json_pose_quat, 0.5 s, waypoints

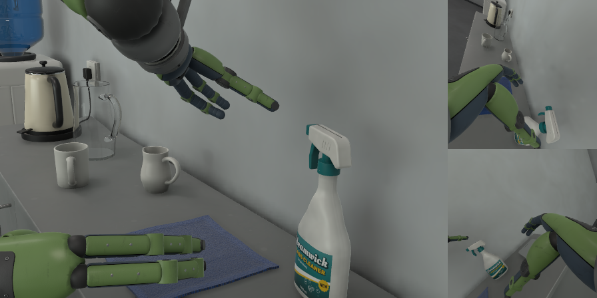R 538 60 229, 34 86 -37, 93 -26 25, 118, tips 15 -28 141, 23 110 144, 6 110 144. L 589 362 307, 70 43 -57, 64 -74 22, 118, tips 15 28 141, 23 -111 144, 6 -111 144. Camera 704 -325 457, -19 94 -29, 98 21 1
{"right": {"position": [0.538, 0.060, 0.229], "rotation": [0.250, -0.614, -0.554, -0.504], "gripper": 0.118, "thumb": [0.015, -0.028, 0.141], "index": [0.023, 0.110, 0.144], "middle": [0.006, 0.110, 0.144]}, "left": {"position": [0.589, 0.362, 0.307], "rotation": [0.065, -0.813, -0.354, -0.457], "gripper": 0.118, "thumb": [0.015, 0.028, 0.141], "index": [0.023, -0.111, 0.144], "middle": [0.006, -0.111, 0.144]}}

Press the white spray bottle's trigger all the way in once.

{"done": true}
